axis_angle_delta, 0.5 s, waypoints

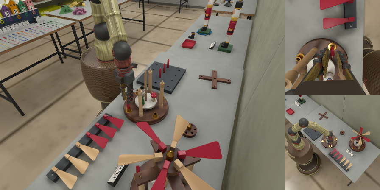R 399 -308 114, -1 0 -100, -100 9 1, 25. Base. Camera 814 -846 726, -38 65 -66, 87 48 -3

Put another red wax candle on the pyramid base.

position: -0.6 1.6 14.0; rotation: 0.02 0.02 1.00 4.7; gripper: 4.0
base: 0.0 0.0 0.0
